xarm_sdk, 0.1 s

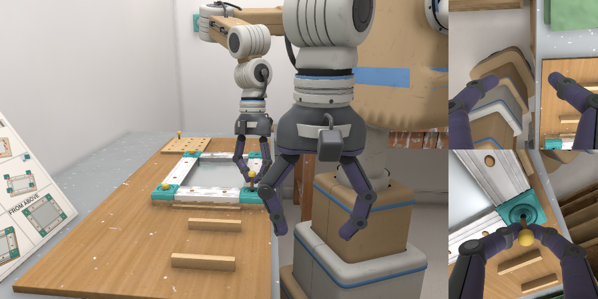R 305 -5 86, 8 16 -98, -59 80 9, 3, tips 0 -8 145, 0 11 146. L 356 349 169, 0 0 -100, 92 -40 0, 58, tips 0 38 146, 0 -37 146. Base. Camera 540 641 374, -24 -92 -30, -96 26 -3
right.set_servo_cartesian([304.6, -4.9, 85.6, 174.9, 9.1, -144.2])
right.set_gripper_position(18)
right.move_thumb(0.0, -8.1, 145.4)
right.move_index(0.0, 11.1, 146.1)
left.set_servo_cartesian([355.9, 349.2, 169.3, 179.8, 0.2, 66.6])
left.set_gripper_position(391)
left.move_thumb(0.0, 37.7, 145.9)
left.move_index(0.0, -36.9, 146.5)
base.move(0.0, 0.0, 0.0)

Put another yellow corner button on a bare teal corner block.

right.set_servo_cartesian([304.1, -5.5, 74.2, 174.6, 9.5, -144.2])
right.set_gripper_position(0)
right.move_thumb(0.0, 1.6, 140.7)
right.move_index(0.0, -4.7, 139.2)
left.set_servo_cartesian([355.8, 349.3, 169.3, 179.8, 0.1, 66.6])
left.set_gripper_position(390)
left.move_thumb(0.0, 37.0, 145.9)
left.move_index(0.0, -36.6, 146.4)
